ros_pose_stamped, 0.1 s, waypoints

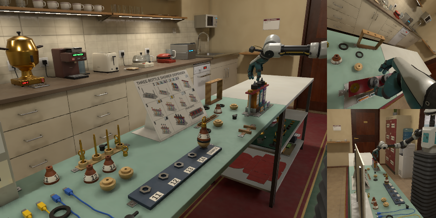R 423 -641 206, 1 0 -100, 59 -81 1, 47, tips 15 16 124, 24 77 126, 6 78 125, -10 40 66, -21 39 60. Base. Camera 347 835 459, 39 -87 -29, -92 -40 -3
pose: {position: {x: 0.4233, y: -0.6412, z: 0.2058}, orientation: {x: 0.951, y: 0.308, z: 0.004, w: 0.003}}
gripper: {position: 0.0468}
thumb: {thumb_x: 0.0150, thumb_y: 0.0158, thumb_z: 0.1243}
index: {index_x: 0.0242, index_y: 0.0774, index_z: 0.1255}
middle: {middle_x: 0.0065, middle_y: 0.0777, middle_z: 0.1252}
ring: {ring_x: -0.0100, ring_y: 0.0403, ring_z: 0.0662}
little: {little_x: -0.0212, little_y: 0.0394, little_z: 0.0596}
base: {forward: 0.0000, left: 0.0000, turn_left: 0.000}

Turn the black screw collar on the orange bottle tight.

pose: {position: {x: 0.4227, y: -0.6420, z: 0.2057}, orientation: {x: 0.912, y: 0.410, z: 0.006, w: 0.004}}
gripper: {position: 0.0467}
thumb: {thumb_x: 0.0149, thumb_y: 0.0151, thumb_z: 0.1240}
index: {index_x: 0.0242, index_y: 0.0779, index_z: 0.1264}
middle: {middle_x: 0.0066, middle_y: 0.0782, middle_z: 0.1251}
ring: {ring_x: -0.0101, ring_y: 0.0404, ring_z: 0.0652}
little: {little_x: -0.0213, little_y: 0.0395, little_z: 0.0594}
base: {forward: 0.0000, left: 0.0002, turn_left: 0.001}
